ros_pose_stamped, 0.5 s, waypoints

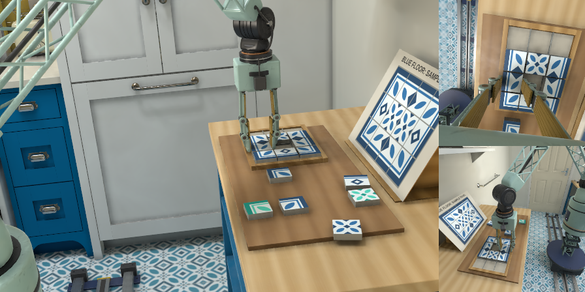R 651 636 54, 0 0 -100, 100 -1 0, 57. Camera 420 -867 667, 7 92 -38, 99 -11 -8
pose: {position: {x: 0.6514, y: 0.6358, z: 0.0540}, orientation: {x: -0.711, y: -0.704, z: 0.002, w: 0.000}}
gripper: {position: 0.0571}

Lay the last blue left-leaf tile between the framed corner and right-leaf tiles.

pose: {position: {x: 0.6515, y: 0.6358, z: 0.0538}, orientation: {x: -0.711, y: -0.704, z: 0.001, w: 0.000}}
gripper: {position: 0.0694}
